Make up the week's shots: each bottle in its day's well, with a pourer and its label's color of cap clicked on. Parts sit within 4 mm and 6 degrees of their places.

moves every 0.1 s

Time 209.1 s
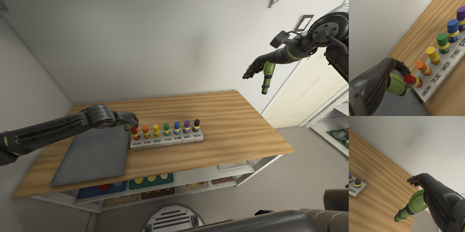C544 R583557360500600500484500599096t515488623i521606624m504606625r487607622l472604602e627545284 L449614347500600501482501402020t515470624i523434625m506437624r490457556l478458551e384561276

hold
L499504499
L499499499
L499495499t501474491
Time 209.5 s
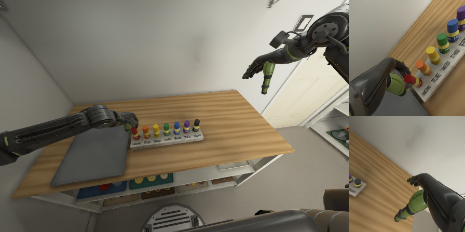C545 R583557360500600500484500599096t515488623i521606624m504606625r487607622l472604602e627545284 L449614347500600500482500402020t515470624i523434625m506437624r490457556l478458551e384561276

L499493499
hold
L500496498
hold
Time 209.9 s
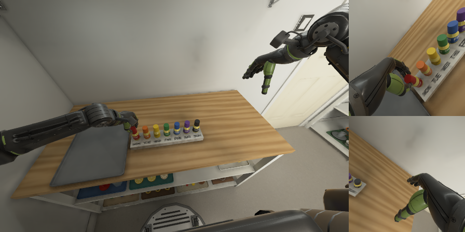C545 R583557360500600500484500599096t515488623i521606624m504606625r487607622l472604602e628545283 L449613346500600500482500402020t514470624i523434625m506436625r490457556l478458551e384560276

hold
hold
L499501499
L499503499t502481494i499509498m500509497
L499503499t501493498i500503499m500503499e501498501
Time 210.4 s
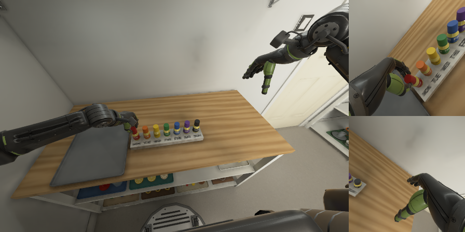C545 R583557360500600500484500599096t515488623i521606624m504606625r487607622l472604602e628545283 L449613346500600500481500402020t514470624i523434625m506436625r490457556l478458551e384561276

L500501499t500501500i500499500m500499500
L500499499t500503500i500497500m500497500
L499497498t500505500i500495500m500495500
L499485499t500509500i500492500m500492500r500501502l500500503
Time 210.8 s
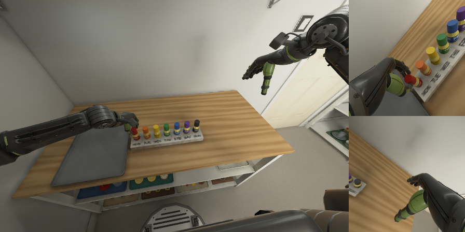C545 R583558360500600500484500599096t515488623i521606624m504606625r487607622l472604602e628545283 L449615346500600500482500402025t514473624i524432625m506434625r490457556l478458551e384560276

L498472499t500507500i500493500r500504504l500501503
L494461495t501515500i500485500m500485500r500502506l501503504
L488458490i500490500r500501503l501502505
L479464482r500500502l500500503
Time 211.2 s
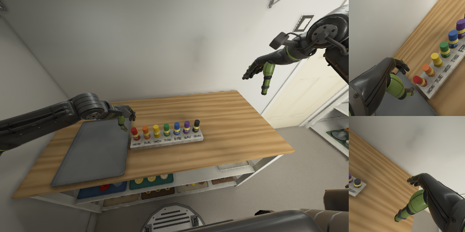C545 R583558360500600500484500599096t515488623i521606624m504606625r487607622l472604602e628545283 L448602345500600500482500402049t515485624i524419625m506421625r490460561l479460555e382554273

L471475476r500500502l500500503
L472485478r500501503
L480491484r500500502
L490495491r500500502l500500501
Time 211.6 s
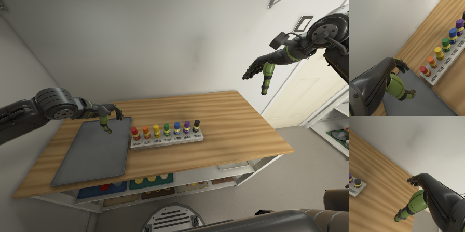C545 R583557360500600500484500599096t515488623i521606624m504606625r487607622l472604602e628545284 L438593337500600501482501402060t515491624i524416625m506416625r490460564l479461558e375551261

L497498497
Lr500500502
hold
hold
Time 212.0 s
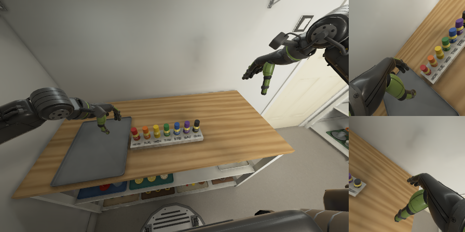C545 R583558360500600500484500599096t515488623i521606624m504606625r487607622l472604602e628545283 L436592335500600500481500402060t515491624i524416625m506416625r490460566l478461559e375551260

hold
hold
hold
hold
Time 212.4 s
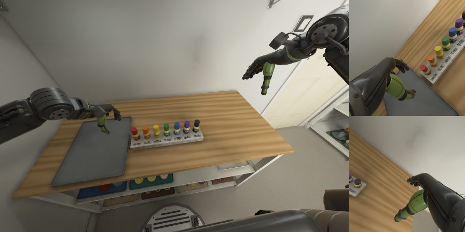C545 R583558360500600500484500599096t515488623i521606624m504606625r487607622l472604602e628545283 L436592335500600500481500402060t515491624i524416625m506416625r490460566l478461559e375551260

hold
hold
hold
hold
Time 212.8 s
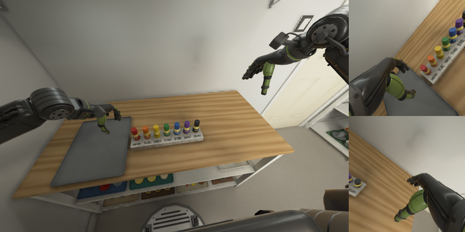C545 R583558360500600500484500599096t515488623i521606624m504606625r487607622l472604602e628545283 L436592335500600500481500402060t515491624i524416625m506416625r490460566l478461559e375551260

done
